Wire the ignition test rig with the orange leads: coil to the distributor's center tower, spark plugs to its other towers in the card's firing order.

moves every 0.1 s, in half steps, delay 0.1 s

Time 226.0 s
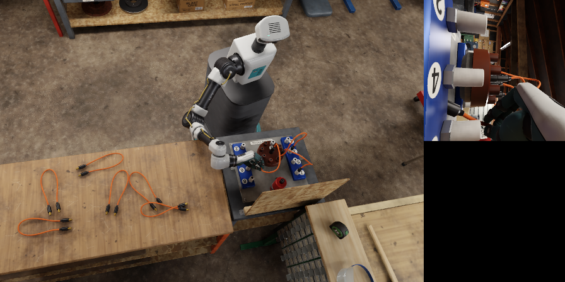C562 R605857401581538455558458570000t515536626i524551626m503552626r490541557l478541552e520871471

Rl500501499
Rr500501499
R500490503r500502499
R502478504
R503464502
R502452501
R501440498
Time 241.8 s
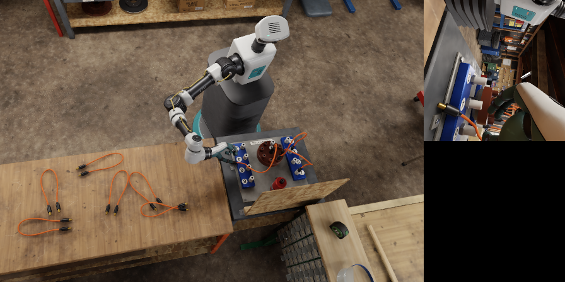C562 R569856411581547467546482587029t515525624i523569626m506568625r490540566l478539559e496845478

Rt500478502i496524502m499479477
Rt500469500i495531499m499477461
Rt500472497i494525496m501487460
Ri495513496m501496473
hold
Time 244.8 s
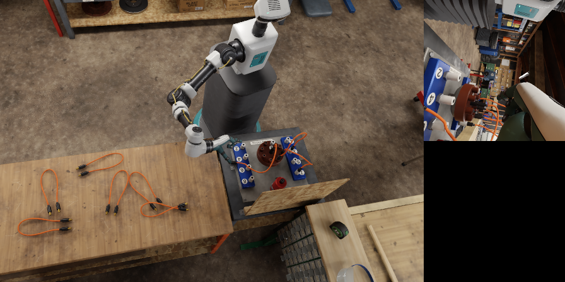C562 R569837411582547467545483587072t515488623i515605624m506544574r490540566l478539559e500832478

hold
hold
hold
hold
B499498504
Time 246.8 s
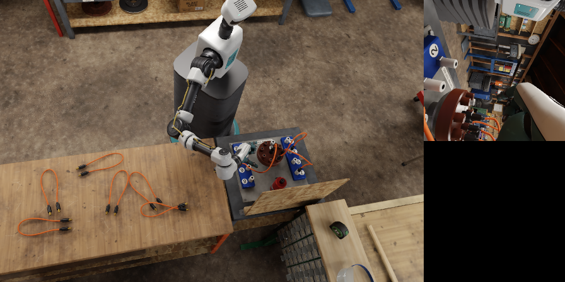C562 R595837409588547509499482598072t515488623i515605624m506544574r490540566l478539559e503833437

B496493513
hold
hold
hold
hold
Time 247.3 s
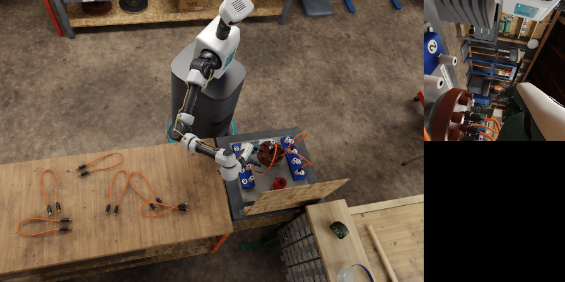C562 R598837410587547512496483598072t515488623i515605624m506544574r490540566l478539559e505833433

hold
hold
R499496504
hold
hold
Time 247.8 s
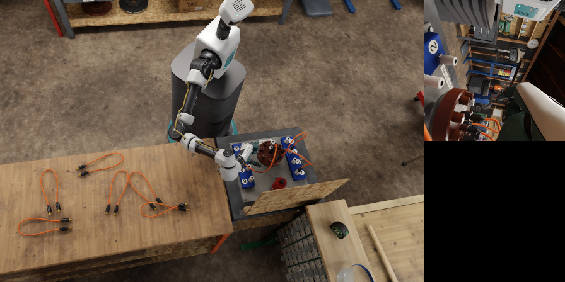C562 R598837409587547512496483598072t515488623i515605624m506544574r490540566l478539559e505833433

hold
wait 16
R479514502500498510500t500510501i500484501
R454534499502496521500t500511501i500482498
R431550497505496531500t500513501i500485495
R418560497508494536500t501510497i501487483
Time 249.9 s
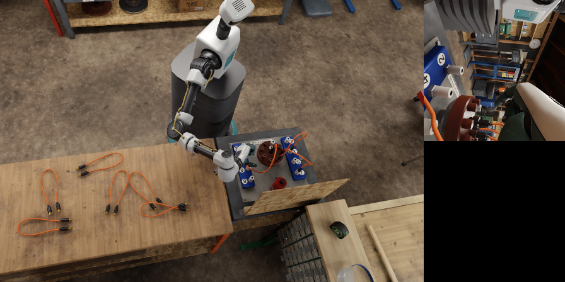C562 R592843409582555514496481598053t515498624i515589623m506544574r490540566l478539559e503832433

R412566498508494540500t500511490i501489485
R415566498508492540500t501513483i501490490
R428558497507494535500i501491498
R444546499506496529500t501511491i501495500
R467524501504496518500t501510497i501495500
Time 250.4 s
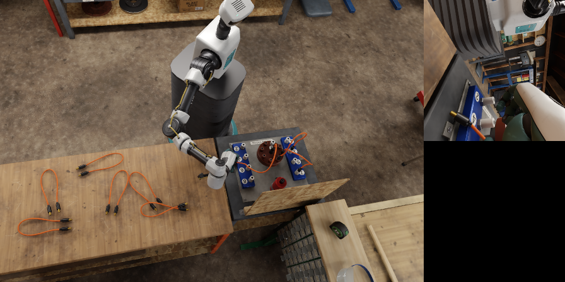C562 R570860407560577522498473596027t516515608i517571608m506544574r490540566l478539559e497830434

R488506503t500507498i501492497m500500499r500500499l501500499
Rt500500499i500498500m501500500r500500501l501500500
Rt499500500m500500501r500500501
Rt500501500m500500501l500500501
Rt500507498i501493497m500500499r500500499l500500499
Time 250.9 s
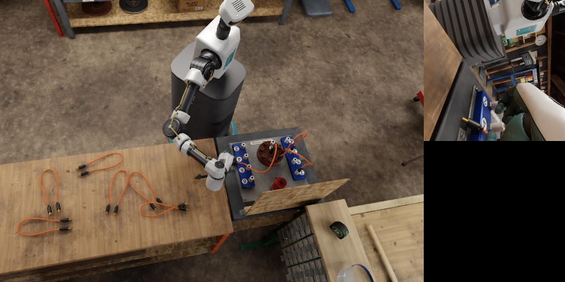C562 R567862407555580525498472596018t516523606i517568608m506543574r490540566l479539559e498831434

R502498504t501502500i500501500m500500499r500500499l500500501
R509510509500502503500
R518524513501502506500m500500501l500500501
R526538519503502510500
R530544520503504512500
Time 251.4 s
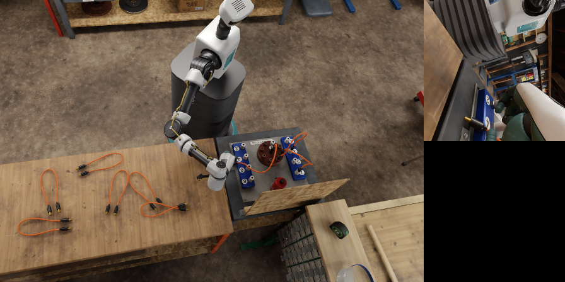C562 R570866409553581525500471596016t517525606i517568608m506543574r490540566l479539560e499833435

R527540517
R521530515501502506500
R515522513
R512518511
R511516508
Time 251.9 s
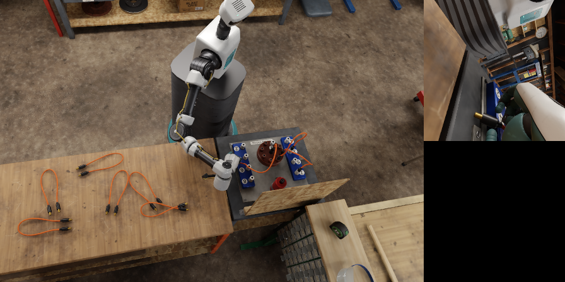C562 R576876412549584525504469595016t517525606i517569608m506543574r490540566l479539560e505842437

R508512506
R504504505
hold
hold
R500498503
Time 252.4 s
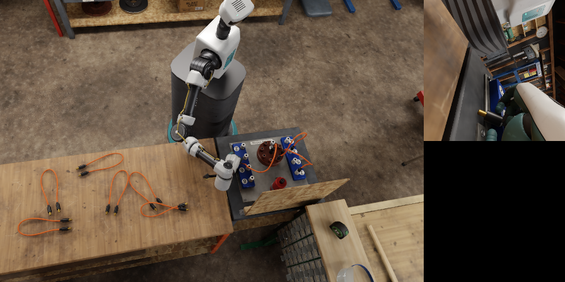C562 R577878413549584525504469595016t517525606i517569608m506543574r490540566l479539560e506845438

hold
Rt500505500i500495500
hold
R499498504i500495500
Ri500495500
Rt500501500i500495500
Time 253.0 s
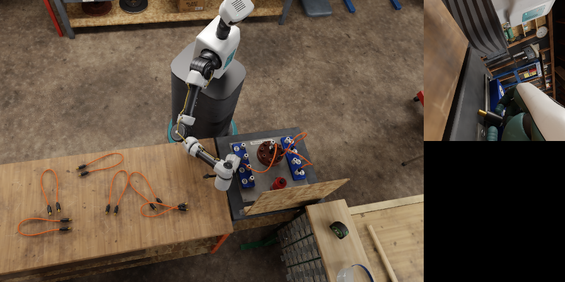C562 R577878413549584525504469595009t517530606i518564608m506543574r490540566l479539560e506845438

Rt500502500i500499500
Rt500503500
Rt500504500
R502496504t501503498i501495498l500500499
R502486504t502515491i504482490m500500498r500500498l500500498
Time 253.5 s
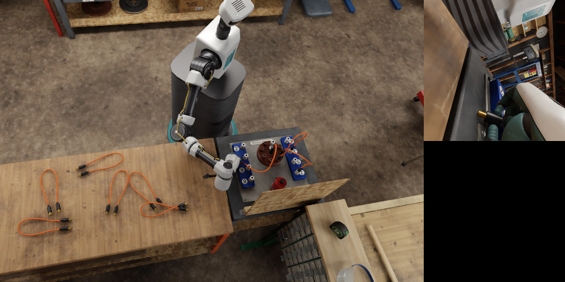C562 R577878413549584525504469595005t517532607i518562608m506543574r490540566l479539560e506844438

R500476503t504525482i506474480m500500497r500500497l501500497
R500480503t504528481i507474479m500500497r500500497
R499490504t503525485i505476484m500500497r500500497l501501497
Rt502520489i504479488m500500497r500500497
R499496502t502519490i504480488m500500497r500500497l500500498
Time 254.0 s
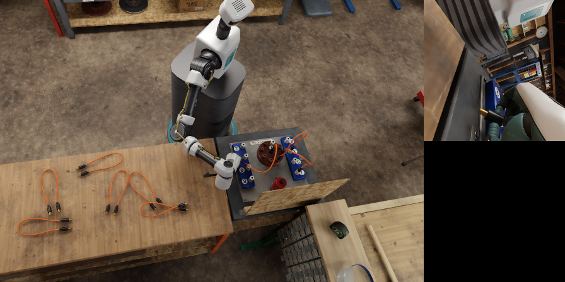C562 R577876413549584525504469595001t518536604i518559607m507543570r490540562l479539556e506843437

Rt501515492i503483489m500500497r500500497l500500498
Rt501512494i503484491m500500497l500500498
Rm500500497r500501497l500501498
R502492501t502513493m500500497l500501498
R508472493498502496500
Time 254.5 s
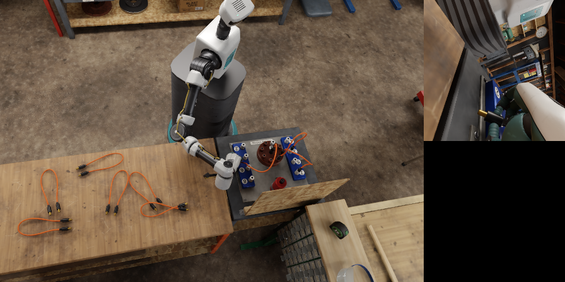C562 R577876413549584525504469595002t517535605i518559608m507544565r490540558l479540553e506843437

R519452481496504492500m500501498r499501499l500501499
R535436462493506485500
R552432446493510480500
R562430439489512475500m500501500r500502499
R565430441487514473500t502517491i504482488
